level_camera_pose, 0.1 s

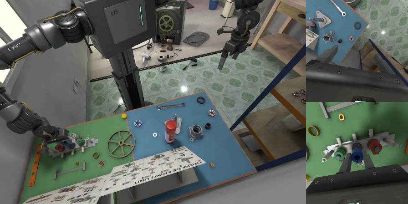R -557 762 282, 0 100 0, -97 0 -25, 33. L 349 468 572, 0 100 0, 79 0 61, 110. Base. Camera 852, -5 81 59, 100 6 0
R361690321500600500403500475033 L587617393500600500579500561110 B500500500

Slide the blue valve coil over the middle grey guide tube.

R361692321500600500403500475000
